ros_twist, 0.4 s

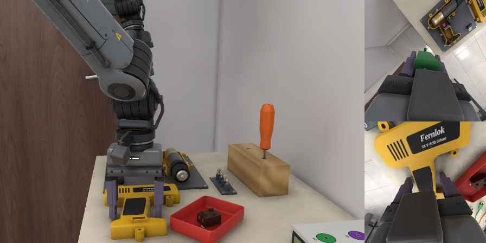R 153 -280 12, 0 0 -100, 99 -13 0, 72. L 197 172 240, 20 -26 -95, -76 -65 1, 46. Base. Camera 126 -878 297, 18 96 -19, 98 -18 2

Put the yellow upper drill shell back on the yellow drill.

right_twist: {linear: {x: 0.001, y: -0.001, z: -0.001}, angular: {x: 0.00, y: 0.00, z: 0.00}}
right_gripper: {position: 0.021}
left_twist: {linear: {x: 0.000, y: 0.000, z: 0.000}, angular: {x: 0.00, y: 0.00, z: 0.00}}
left_gripper: {position: 0.037}
cmd_vel: {linear: {x: 0.000, y: 0.000}, angular: {z: 0.000}}
